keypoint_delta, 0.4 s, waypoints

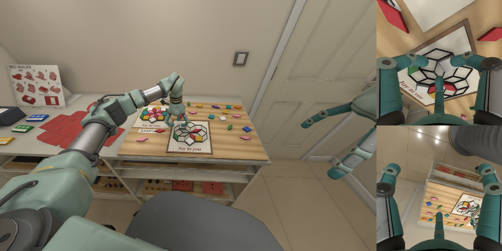R 337 226 169, 0 100 0, -96 0 27, 142, tips 0 -82 147, 71 41 147, -71 41 147. L -59 475 523, 0 100 0, 2 0 100, 43, tips 0 30 133, 26 -14 133, -26 -15 133. Base. Camera 524, 0 68 73, 100 0 0

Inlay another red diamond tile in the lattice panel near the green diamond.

R498500500501499500501500500 L396525473494500503507499495t500500500i500500500m500500500 B500500500
